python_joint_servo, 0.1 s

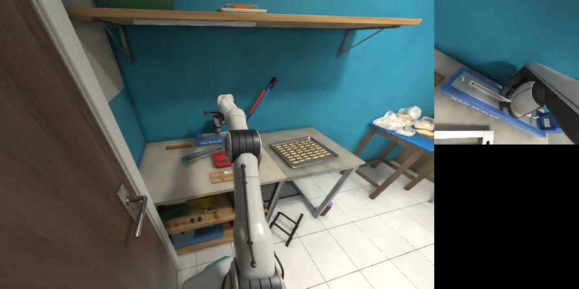R joints 19 43 55 -10 53 -20, 839 -240 888, 0 1 -100, 97 -26 0, 15, tips 21 46 177, 34 82 179, 9 83 178, -14 61 79, -31 59 72. Torso joints 341. Camera 23 121 1423, 74 -32 -59, -40 -92 0
arm.servo_j([0.340, 0.748, 0.953, -0.170, 0.928, -0.353])
arm.gripper.move(0.015)
arm.move_thumb(0.021, 0.046, 0.177)
arm.move_index(0.034, 0.082, 0.179)
arm.move_middle(0.009, 0.083, 0.178)
arm.move_ring(-0.014, 0.061, 0.079)
arm.move_little(-0.031, 0.059, 0.072)
torso.move(0.341)

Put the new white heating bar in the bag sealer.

arm.servo_j([0.340, 0.747, 0.955, -0.169, 0.926, -0.353])
arm.gripper.move(0.025)
arm.move_thumb(0.022, 0.041, 0.177)
arm.move_index(0.033, 0.091, 0.179)
arm.move_middle(0.009, 0.088, 0.178)
arm.move_ring(-0.014, 0.060, 0.081)
arm.move_little(-0.031, 0.059, 0.076)
